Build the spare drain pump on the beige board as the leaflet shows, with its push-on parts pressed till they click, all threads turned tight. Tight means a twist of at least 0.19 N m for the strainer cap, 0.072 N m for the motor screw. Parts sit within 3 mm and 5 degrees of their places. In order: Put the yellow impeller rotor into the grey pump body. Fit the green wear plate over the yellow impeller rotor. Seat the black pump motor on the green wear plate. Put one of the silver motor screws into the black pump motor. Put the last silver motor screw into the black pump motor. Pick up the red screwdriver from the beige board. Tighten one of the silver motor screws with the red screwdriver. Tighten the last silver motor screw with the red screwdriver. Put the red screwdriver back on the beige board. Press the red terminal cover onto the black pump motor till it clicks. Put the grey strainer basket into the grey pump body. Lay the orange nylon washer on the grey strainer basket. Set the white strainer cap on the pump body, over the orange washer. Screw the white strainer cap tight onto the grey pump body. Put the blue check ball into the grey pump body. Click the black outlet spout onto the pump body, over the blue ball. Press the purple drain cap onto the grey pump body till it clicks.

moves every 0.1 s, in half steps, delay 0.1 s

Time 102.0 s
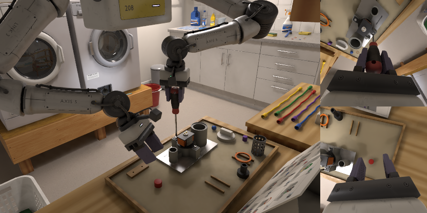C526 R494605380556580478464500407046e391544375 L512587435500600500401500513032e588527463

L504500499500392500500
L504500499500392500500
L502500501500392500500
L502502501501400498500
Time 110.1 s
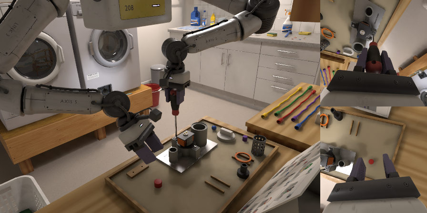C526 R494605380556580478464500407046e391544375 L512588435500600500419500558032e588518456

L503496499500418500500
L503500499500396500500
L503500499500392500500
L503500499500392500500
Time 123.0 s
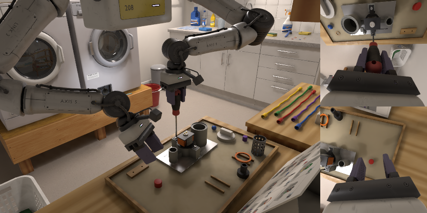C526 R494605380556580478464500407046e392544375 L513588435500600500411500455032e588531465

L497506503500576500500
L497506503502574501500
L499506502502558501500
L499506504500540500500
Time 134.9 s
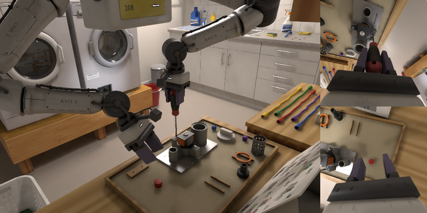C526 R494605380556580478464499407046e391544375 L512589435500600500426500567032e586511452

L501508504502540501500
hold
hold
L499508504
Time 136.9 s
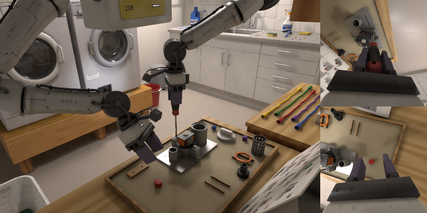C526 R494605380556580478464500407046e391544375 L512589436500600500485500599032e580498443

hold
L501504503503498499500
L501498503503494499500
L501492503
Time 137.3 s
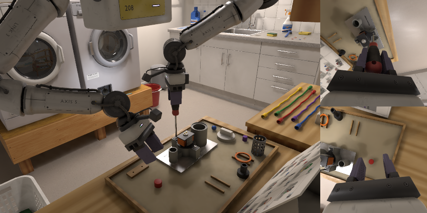C526 R494605380556580478464500407046e391544375 L512589436500600500485500599032e580498443

L501484503502498501500
L502464501500496500500
L503446499500486500500
L504448495500454500500
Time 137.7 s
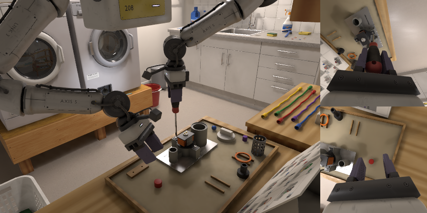C526 R494605380556580478464500407046e391544375 L512583436500600500481500598032e582493444

L506466494500422500500
L509486493500406500500
L510496491501402498500
L510500489501400498500
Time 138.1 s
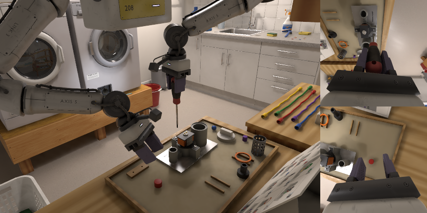C526 R494605380556580478464500407046e391544375 L514577435500600500432500573032e587497449

L510500491500400500500
L510500491500400500500e519546530
L510500491500400500500
L508502490498400499500
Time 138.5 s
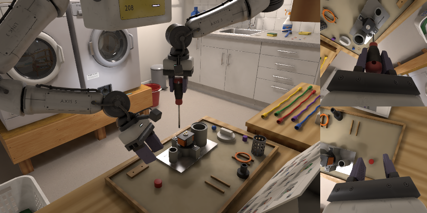C526 R494605380556580478464500407046e391544375 L516577433500600501400500509032e591506455

L510502491498400499500
L510500491500400500500
L510500491500400500500
L510500491500400500500
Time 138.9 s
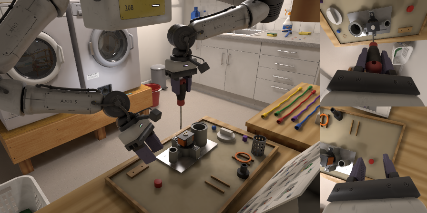C526 R494605380556580478464500407046e391544375 L518577431500600500420500440032e592514460

L510500491500400500500
L510500491500400500500
L508500490501402498500
L510500491501400498500
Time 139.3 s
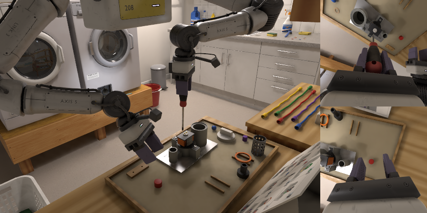C526 R494605380556580478464500407046e391544375 L520577429500600500480500402032e593522465

L510500491500400500500
L510500491500400500500
L510500491500400500500
L510500491500400500500
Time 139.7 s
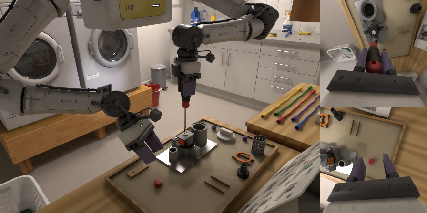C526 R494605380556580478464500407046e391544375 L522577427500600501550501414032e592530470

L510500491500400500500
L508500490501402498500
L508500490501402498500
L510500491498400499500
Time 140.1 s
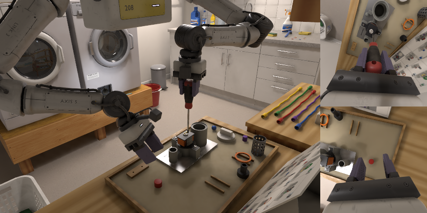C526 R494605380556580478464500407046e391544375 L524577425500600501595500469032e589538474

L510500491498400499500e487532519
L509500493500400500500e497510508
L510500491500400500500e499504504
L510500489500400500500e502498501
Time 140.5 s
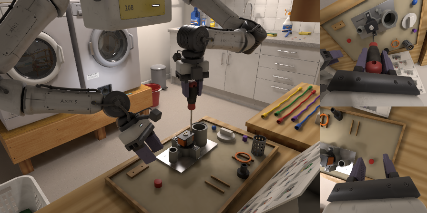C526 R494605380556580478464500407046e391544375 L526577423500600500592500540032e587541476

L510502491500402500500e497506503
L510510491500406500500e488522510
L506522494500416500500e489524513
L503536497500446500500e497508508
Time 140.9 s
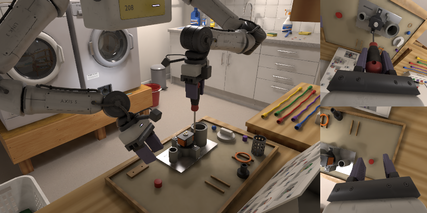C526 R494605380556580478464500407046e391544375 L528579421499600500544500590032e586545478

L503540497498476499500e501502504
L503528499e499502504
L499510502500498500500
L500500500
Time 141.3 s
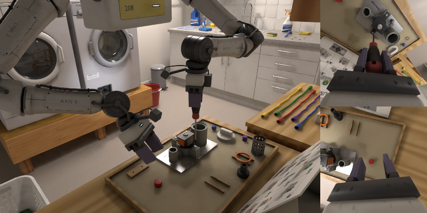C526 R494605380556580478464500407046e391544375 L528585421500600500528500596032e586545479

hold
hold
L499504496
L498510493
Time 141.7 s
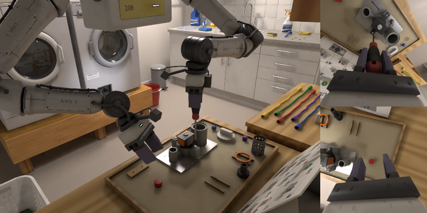C526 R494605380556580478464500407046e391544375 L528586420500600500528500596032e585545478

L499514496
L501514498
hold
L500504500
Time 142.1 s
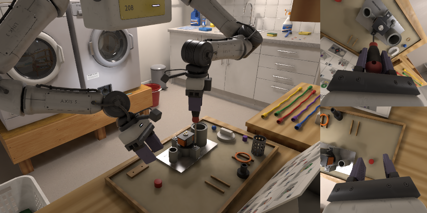C526 R494605380556580478464500407046e391544375 L528588420500600500528500596032e585546479

hold
hold
L502504501500546500500
L502504501500594500500
L504502501500614500500e525452477
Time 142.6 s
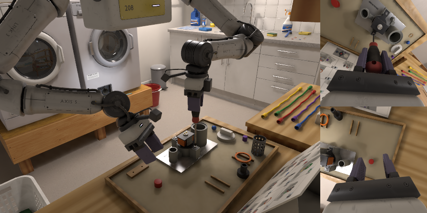C526 R494605380556580478464500407046e391544375 L528588420500600500557500582032e587543477

L503502503500616500500
L504502501500616500500
L502502501500614500500e518452474
L503502499500614500500
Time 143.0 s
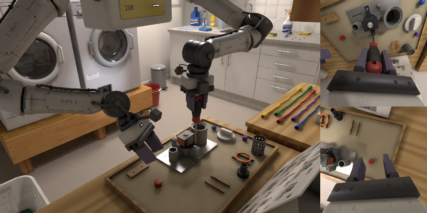C526 R494605380556580478464500407046e391544375 L529588420500600500597500523032e590535473

L503502499500616500500
L503502499498616499500
L501502498498616499500e507454475
L501502496500616500500
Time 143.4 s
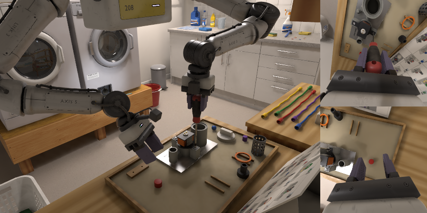C526 R494605380556580478464500407046e391544375 L530588420500600500576501435032e594523467

L499502496500616500500
L499502496498614499500
L499502497498614499500
L499502496500616500500e495458473
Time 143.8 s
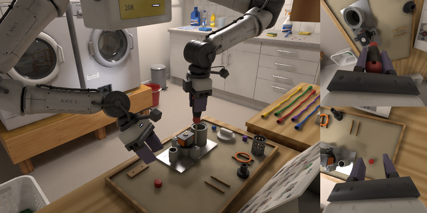C526 R494605380556580478464500407046e392544375 L530588419500600501503501400032e593515462

L497502497500616500500
L497502497498616499500
L496502499497616501500
L496502499499614502500e488464474
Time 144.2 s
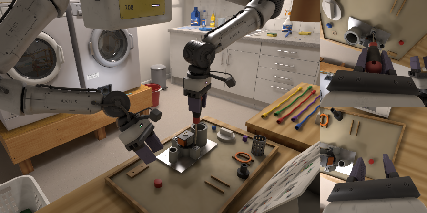C526 R494605380556580478464500407046e392544375 L529588418500600501435500424032e592508458

L494502498500614500500
L494502500500616500500
L496502501497608501500
L497496501499568502500
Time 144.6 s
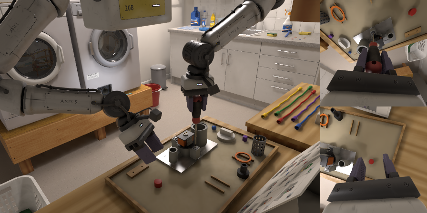C526 R494605380556580478464500407046e391544375 L529588418500600501400500506032e589499452

L498490499500520500500
L500488500500458500500
L503494499500410500500e510518514
L504500501500388500500
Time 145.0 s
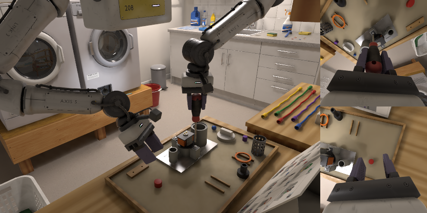C526 R494605380556580478464500407046e391544375 L529586418500600501401500485032e590499453

L503500499500386500500
L504500501500386500500
L504500501501386498500
L503500503501386498500
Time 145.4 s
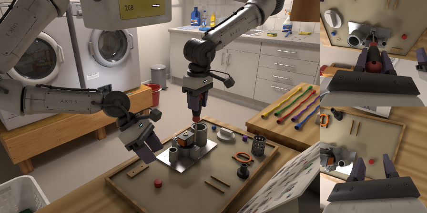C526 R494605380556580478464500407046e391544375 L529587418500600501444500417032e593507458

L501500503500384500500e505534521
L501500503500384500500
L501500503501384498500
L499500504501386498500
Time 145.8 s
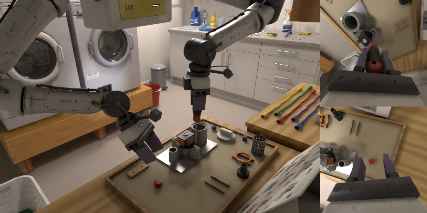C526 R494605380556580478464500407046e392544375 L530587419500600501525501403032e594515463

L499500504498386499500
L499500504498384499500e500540523
L499500504500384500500
L497500501500384500500
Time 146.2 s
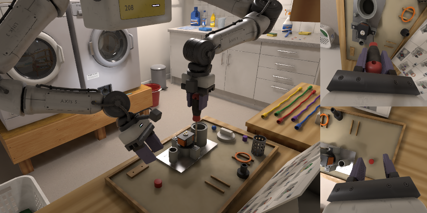C526 R494605380556580478464500407046e391544375 L529586420500600500588500453032e594524467

L497500501500386500500
L495500502500386500500e488540521
L497500501500384500500
L496500499500384500500
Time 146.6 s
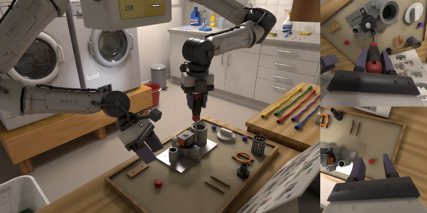C526 R494605380556580478464500407046e392544375 L529586420500600500594500534032e591533472

L496502499500384500500
L496500499501386498500e481544519
L498500499501392498500
L499506497500420500500
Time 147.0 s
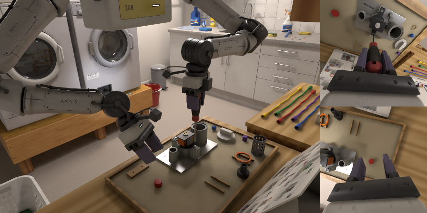C526 R494605380556580478464500407046e391544375 L528587420500600501539499592032e587543477

L498514499500460500500
L500510500498526499500e506488496
L501504503500582500500e521464484
L504502501500610500500
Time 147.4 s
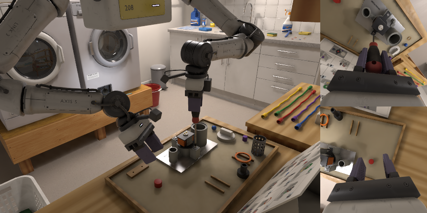C526 R494605380556580478464500407046e392544375 L528588420500600500548500588032e587542476

L503504503500616500500
L504504501500616500500e521452476
L504504501500616500500
L503504499500616500500
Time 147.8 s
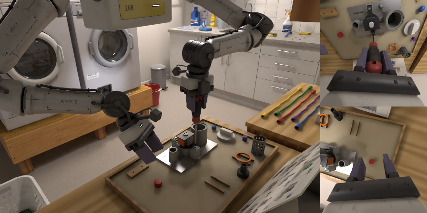C526 R494605380556580478464500407046e391544375 L529588420499600501597500523032e591532472

L503504499498616499500e511452474
L503504499500616500500
L503504499498616499500
L501504498498616499500
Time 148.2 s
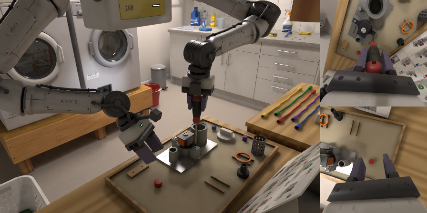C526 R494605380556580478464500407046e391544375 L530588420499600501588501452032e593525468

L501504496498616499500
L499504496500616500500e497456471
L499504496498616499500
L499504497498616499500
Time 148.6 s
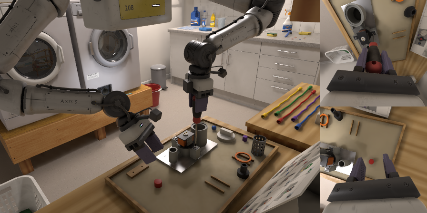C526 R494605380556580478464500407046e392544375 L530588419500600501513501401032e593514461

L499504497498616499500
L497504497498616499500e492460474
L497504497498616499500
L496504499498614499500
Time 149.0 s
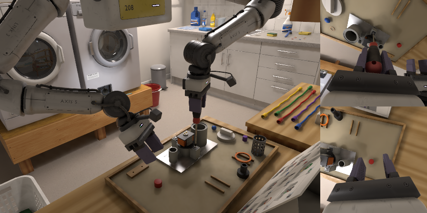C526 R494605380556580478464500407046e391544375 L529588418500600501435501424032e592506456

L496504499497616501500
L496504499499616502500
L496504499500608500500e483464475
L496504501498570499500
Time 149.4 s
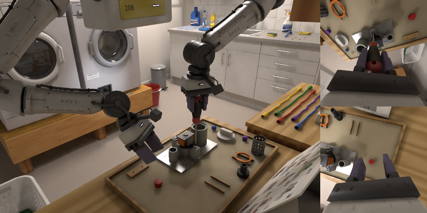C526 R494605380556580478464500407046e391544375 L529588418500600501400500496032e589498451

hold
hold
hold
L500496500
L500490500500492500500
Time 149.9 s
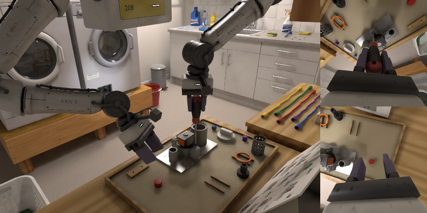C526 R494605380556580478464500407046e391544375 L529588418500600501400500507032e589497450

L501490498500454500500
L503496499500410500500
L502500501500388500500
L504500501500386500500
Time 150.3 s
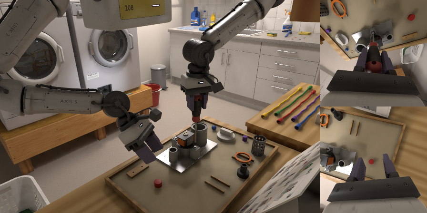C526 R494605380556580478464500407046e391544375 L529587418500600501410500456032e591501454

L504500501498386499500
L504500501500384500500e510530520
L501500503500384500500
L501498503501386498500
